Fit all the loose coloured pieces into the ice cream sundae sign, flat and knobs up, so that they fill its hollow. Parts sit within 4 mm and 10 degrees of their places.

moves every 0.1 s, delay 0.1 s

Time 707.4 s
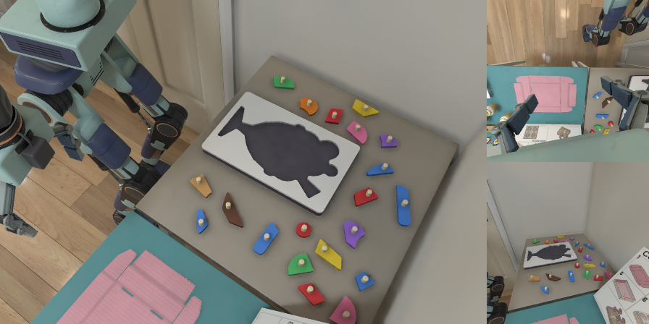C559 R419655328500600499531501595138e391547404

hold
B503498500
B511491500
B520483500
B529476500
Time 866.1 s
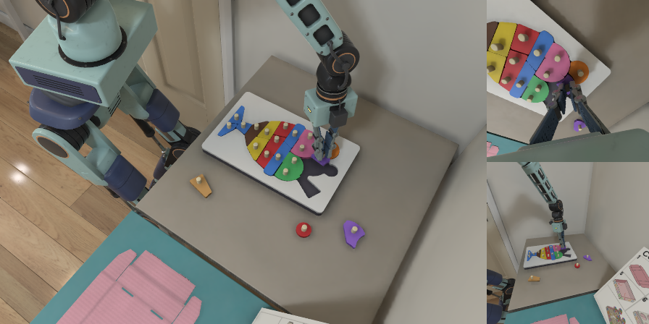C559 R548707383506599485595499532010e485572396

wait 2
R500501500
R500502500
R500504500
R501505500
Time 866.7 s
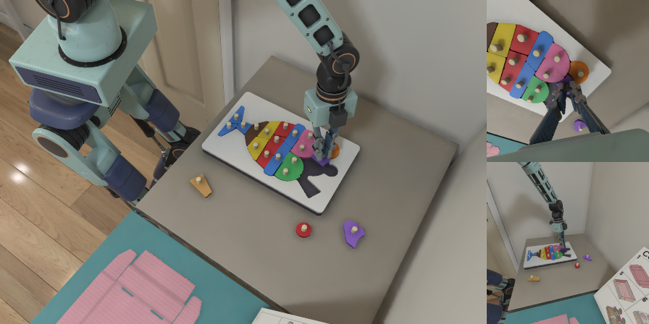C559 R548708383506599485595499531010e486573396

R501505501
R500504501
hold
R500501500
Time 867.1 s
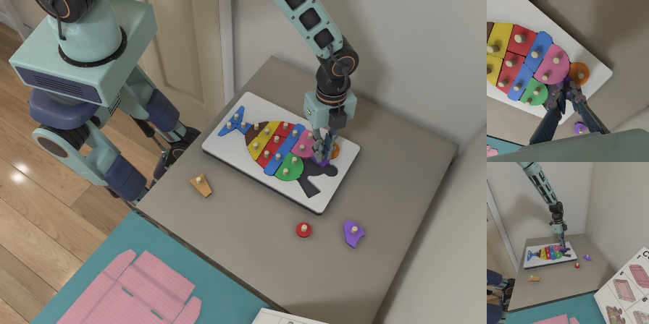C559 R548710383506599485595499532010e487574397

hold
hold
hold
R501500500500500500510
R501500500500500500509
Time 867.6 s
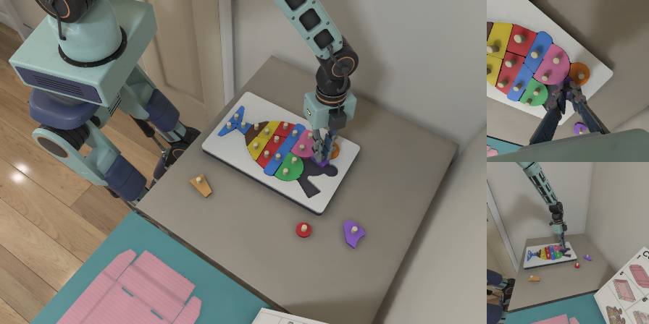C559 R549710383506599485595499531012e487574397

hold
R499501500
R499497500
R499491500
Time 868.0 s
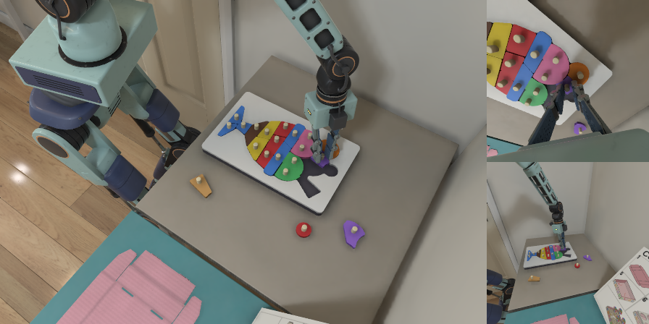C559 R548709383506599485595499532019e487574397

R501487496500498500510
R503489490501494501500
R507493479502487501500
R510497467503480501500e490513462
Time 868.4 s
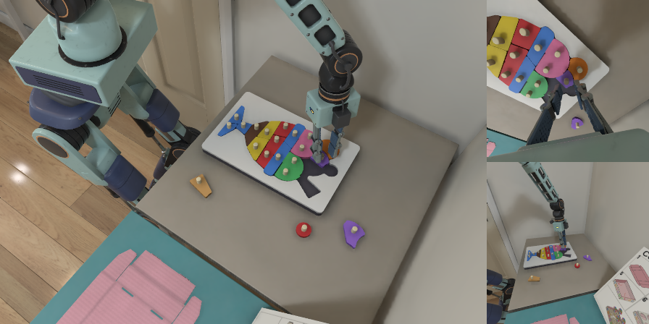C559 R550705379507599487591499541029e484573392

R513500456504474502500
R516500447504468503500
R517500444504465504500
R517500444504466504500
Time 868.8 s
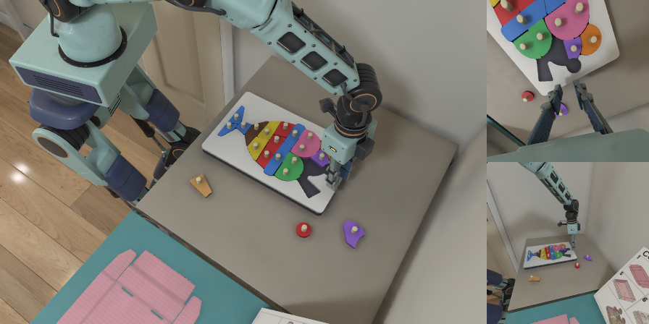C559 R556704357506600495565500576029e480586372

R516502448503469504500
R514503458501474503500
R510505470500481502500
R506507482500489501500
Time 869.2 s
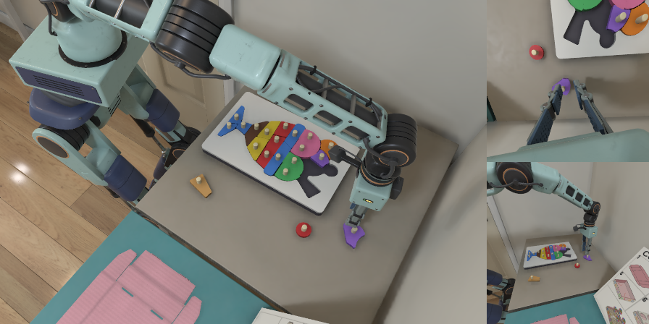C559 R561706338501600500531499595029e483606367

R504509491499494500500
R502508498
R501506500
R501504500
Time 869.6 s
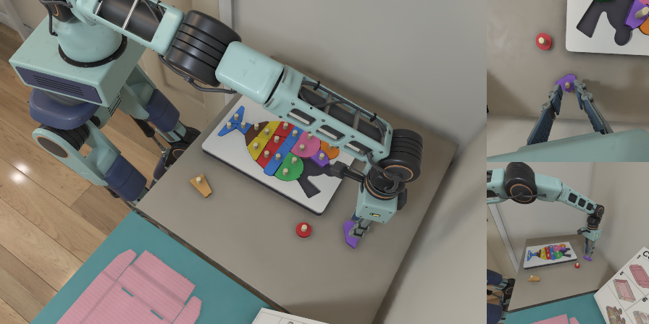C559 R562709336501600500526500597029e484610367

hold
hold
R500500500
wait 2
R500504499
R499507499
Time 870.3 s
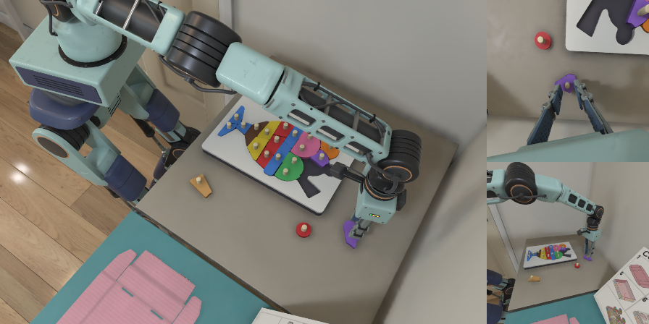C559 R562710336501600500526500596029e485611367

R499510500
R500511500500500500494
R501509500
R500506500
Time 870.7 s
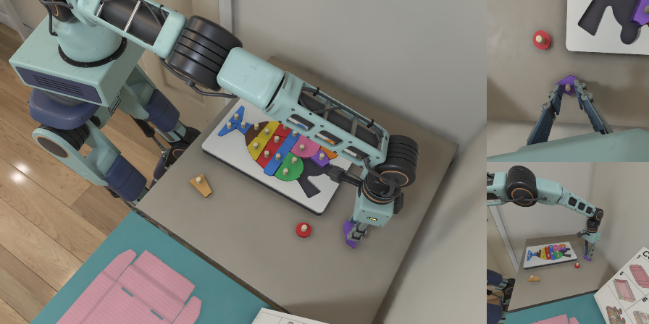C559 R562714335501600500526500596026e485614367

R500503500500500500477
hold
hold
hold
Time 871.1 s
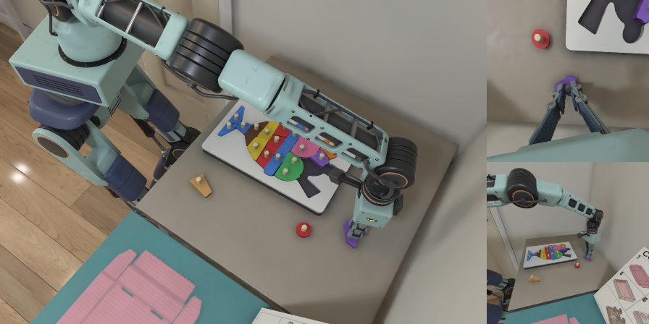C559 R562714335501600500526500596011e485614367

hold
hold
hold
hold
R499495500
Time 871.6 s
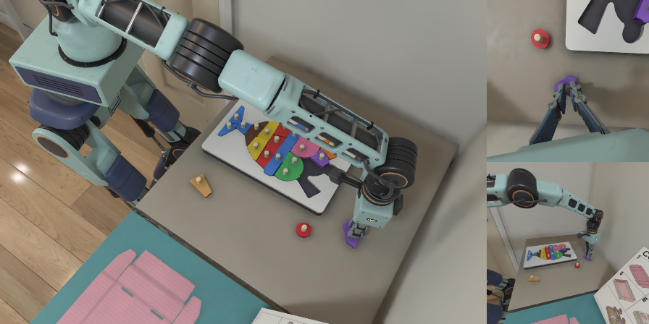C559 R562714335501600500526500596010e485614367

R499486500
R500475500500501500500
R499470502501503500500
R497474505500510500500e493479497
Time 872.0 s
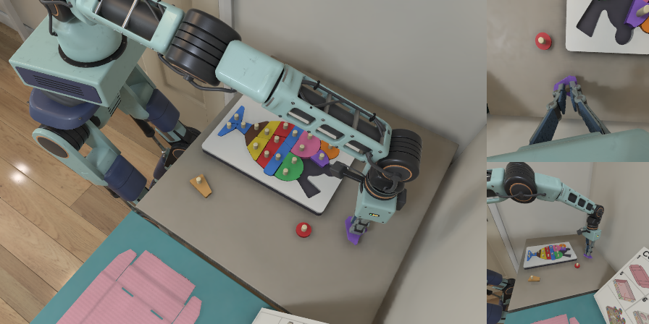C559 R562705336501600500528500596010e484607367

R494483510500517501500
R492492516500526501500
R490497520501533500500
R489499522500538500500
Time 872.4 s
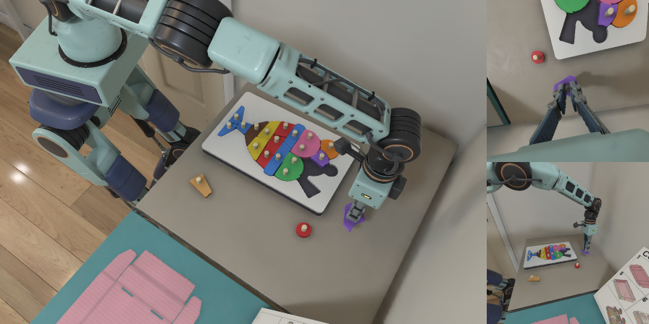C559 R559701342501600500561500579010e481597367

R488500522500540501500
R488500524501541501500
R488500524501542500500
R487499524500541500500e498478513
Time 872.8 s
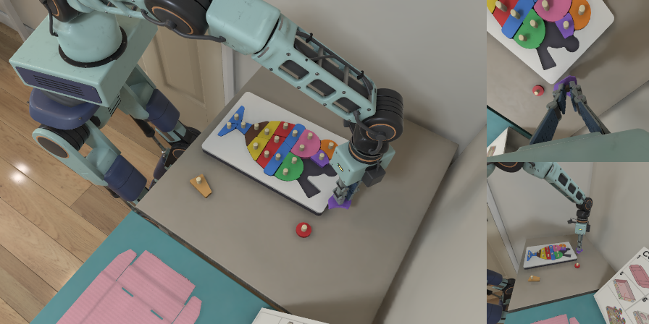C559 R553701354501600500598499521010e480586373

R488500524500541501500
R488500523500541501500
R488500524500542500500
R488499524500542500500
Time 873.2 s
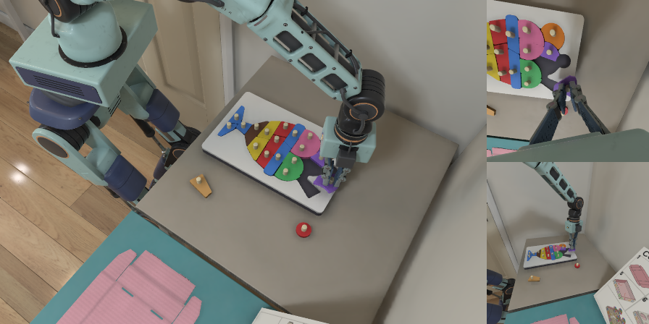C559 R548701363501600500595499468010e480577381

R488500524500541500500
R489501522500538500500e501487519
R491502519500533501500
R493504514500525501500
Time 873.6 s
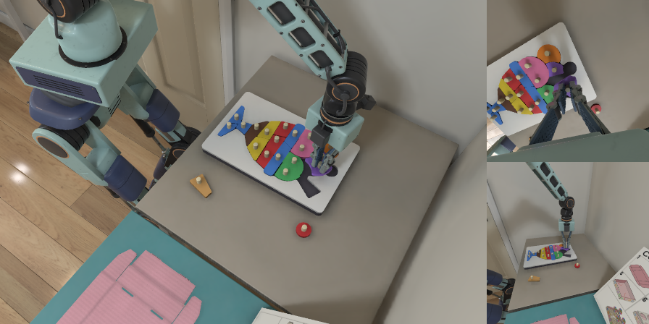C559 R543701373501600500558499419010e481571390

R495508510500517500500
R497510505500510500500
R498510502
R500509501
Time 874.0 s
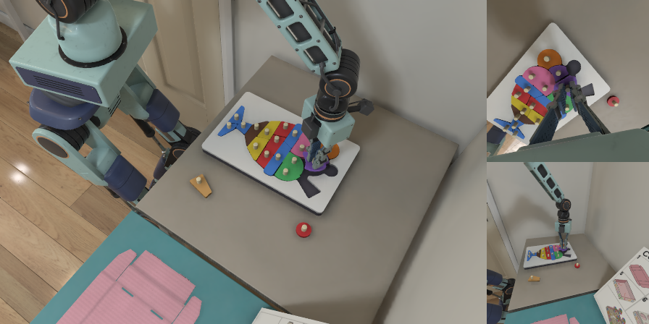C559 R542705375500600500548500412010e483572393

R500508500
R500505500
R500502500
R500501500
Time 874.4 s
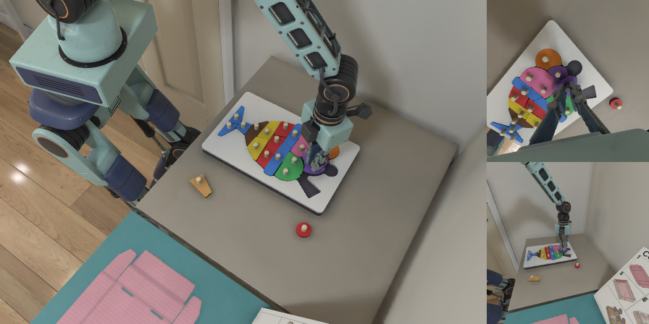C559 R542707376501600500548499412010e484573392

hold
hold
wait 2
R500501500500501500500
R499502500
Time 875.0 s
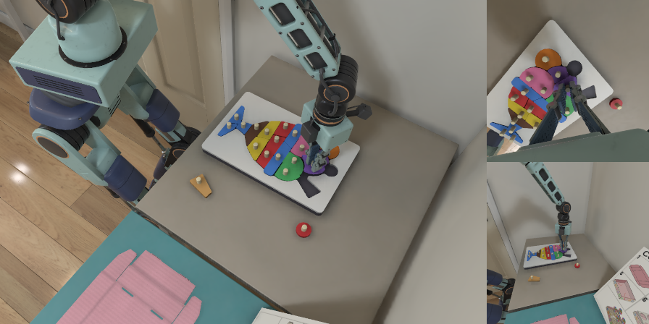C559 R542707375500600500548499412010e484573392

R499503499
R500504499
R501505499
R501505500
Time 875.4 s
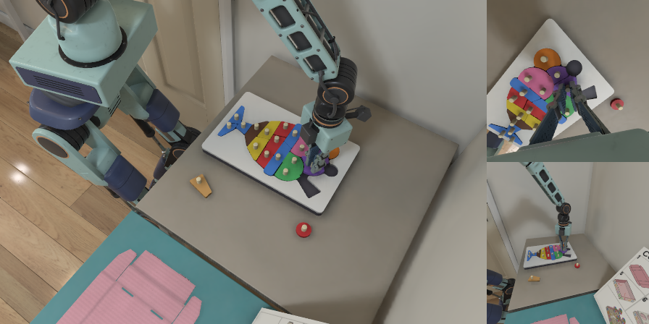C559 R542710375500600500547500412010e485574392

R501504500
hold
R500501500
R500501500
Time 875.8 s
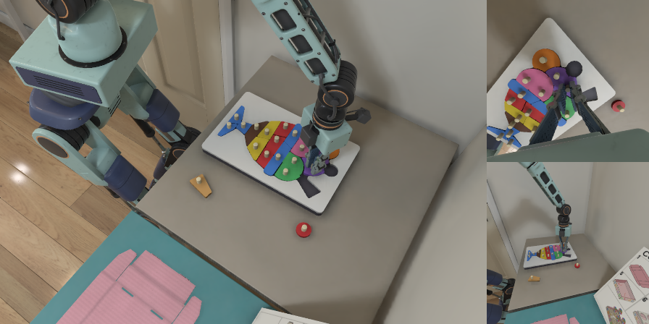C559 R542710375501600500547499412010e485575392

hold
hold
R500501500500500500510
R500501500500500500508
R500501500
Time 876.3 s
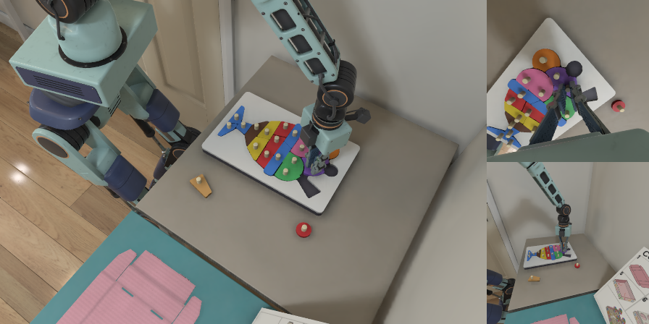C559 R543710375501600499547499412016e485575392

hold
R500498500
R500492500
R498487500
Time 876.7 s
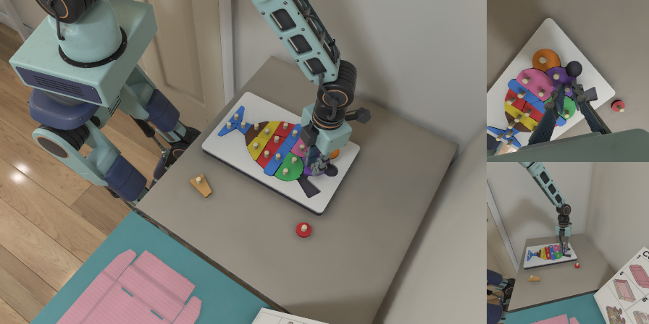C559 R543709375501600500547499412019e485574392

R492487499500502500500
R482491498500505500511
R472495497500508501500
R461499496500510501500e484483498
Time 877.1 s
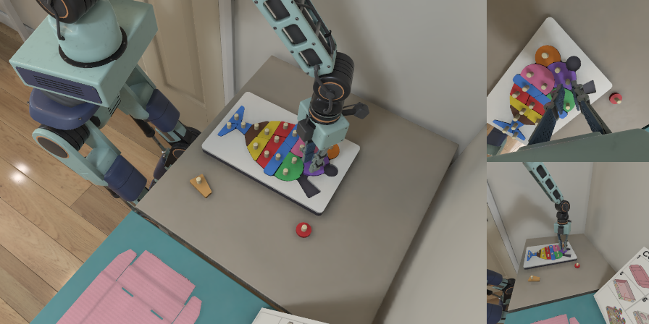C559 R537705375501600499543499410026e480568393

R450500495500512501500e481480497
R443500494500514502500e479479498
R441500494500516502500e479481499
R440500494500516502500e479483499
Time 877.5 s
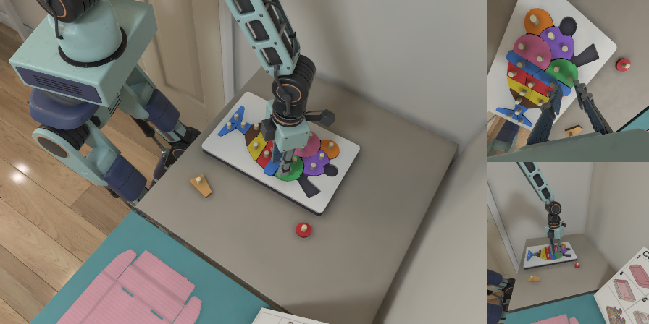C559 R515705372499600499525499403030e471559392

R441500494500515502500e480485497
R442500494500515502500e480487495
R444500495500514502500e481489495
R452501496500512502500e484492494
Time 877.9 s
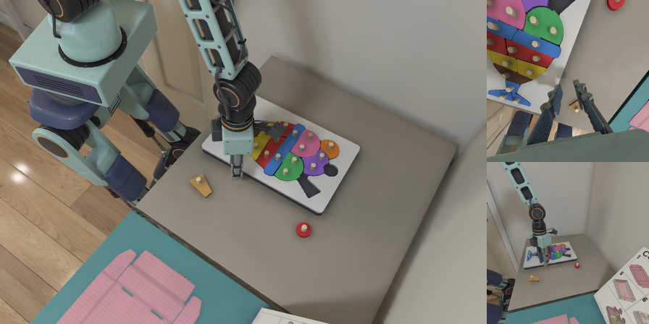C559 R489705370498600499502499400030e462553390

R461503496500510502500
R473506497500507502500
R485508499500504501500
R494508500
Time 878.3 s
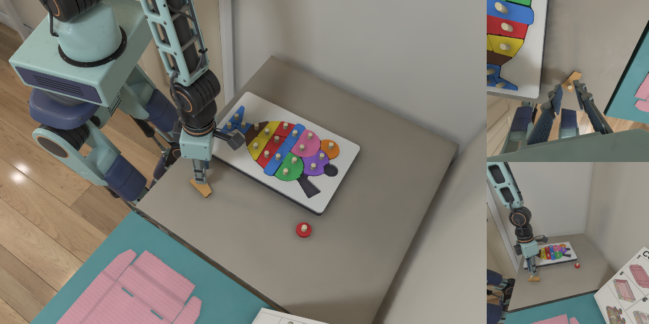C559 R474707369496600500488499401030e459553387

R498508499
R500506499
R500503500
R500501500
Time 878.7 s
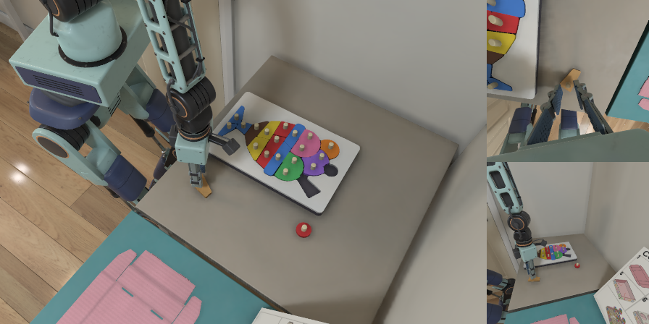C559 R473710369496600500488500401030e461555386

hold
hold
R499504500
R499508500
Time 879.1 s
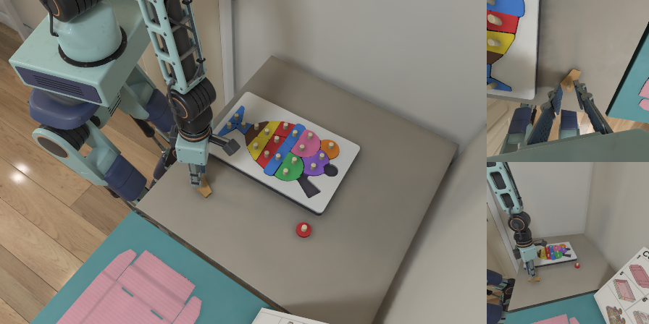C559 R473710369496600500488499401030e461555385

R499510499
R499510500500500501494
R500508500
R501505500
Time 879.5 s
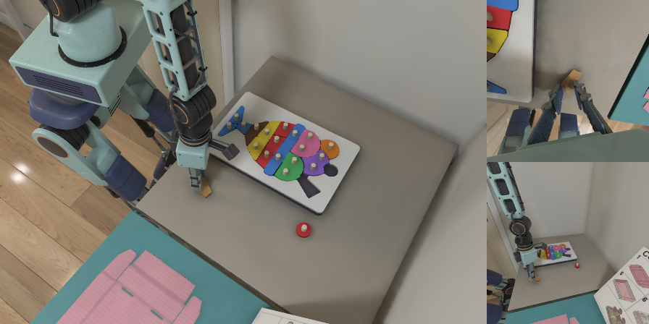C559 R473714369495600500488499401023e464558384

R501504499500500499490
R501504499500500500490
R500503500500500500480
R500503500
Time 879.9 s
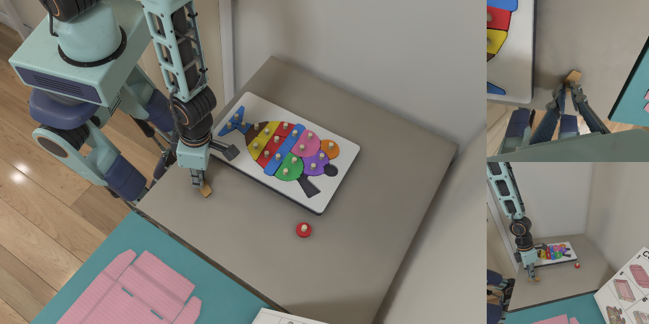C559 R473714369495600500488499401012e464559383

hold
hold
hold
hold
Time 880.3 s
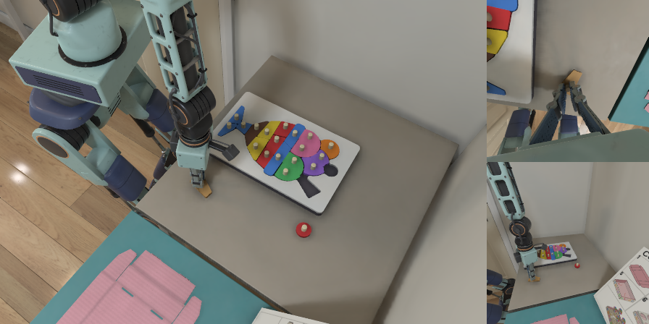C559 R473714368496600500488500401010e464559383

R500495500
R500486500
R501475500500499500500
R503470500500496500500
R508475500501490501500
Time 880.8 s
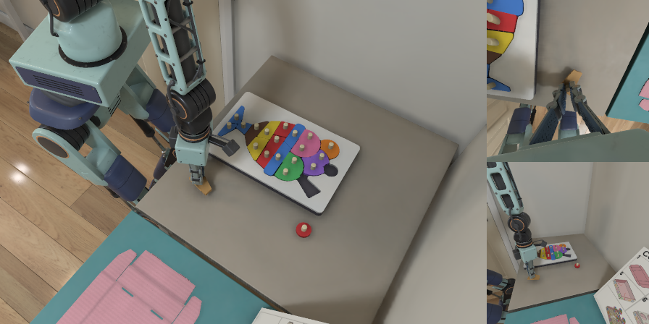C559 R473707368496600500489499401010e458551389

R513484499501482501500
R520492497500473500500e497499500
R526497497500466500500e501503495
R529500497500461500500
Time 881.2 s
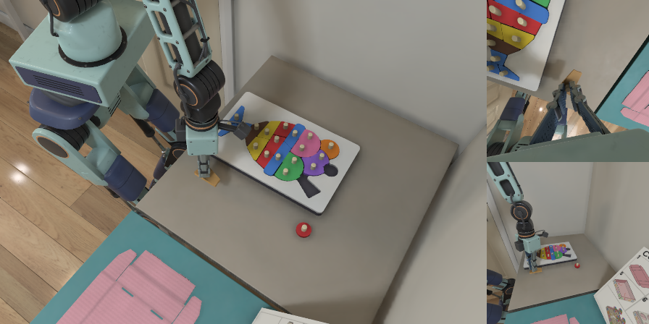C559 R482700367495600498529500404010e456550390

R531501496500459499500
R531501496500459499500
R531500496500459500500
R532500497500458500500
